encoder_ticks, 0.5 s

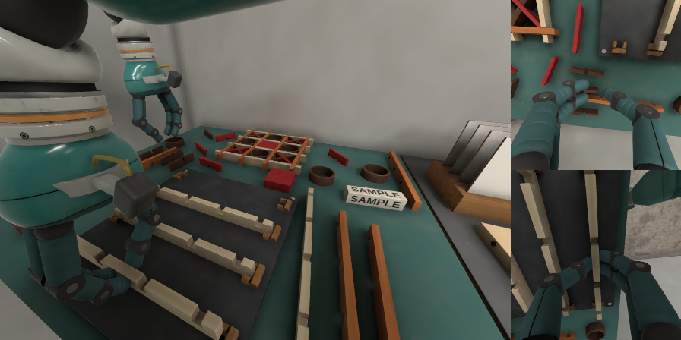R joints 97 3 -83 83 89 -79 -66, 287 177 869, -9 1 -100, -97 25 9, 3, tips 0 -11 144, 12 9 146, -12 9 146. L joints 99 61 -102 75 106 -66 17, 571 299 921, 7 -1 -100, -97 24 -7, 20, tips 0 19 145, 12 -18 147, -12 -18 147. Torso joints 480. Base. Head 10 30. Camera 197 15 1059, 85 15 -50, 17 -99 0
3150,2079,1108,2997,3065,1146,1294,3,0,-11,144,12,9,146,-12,9,146,3175,2740,892,2905,3257,1293,2241,20,0,19,145,12,-18,147,-12,-18,147,480,0,0,2048,2159,2390

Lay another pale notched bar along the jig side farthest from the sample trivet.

3140,2078,1098,3002,3047,1160,1299,0,0,19,125,12,-15,133,-12,-16,132,3175,2740,892,2905,3257,1293,2241,21,0,18,145,12,-19,146,-12,-19,146,480,0,0,2048,2159,2390
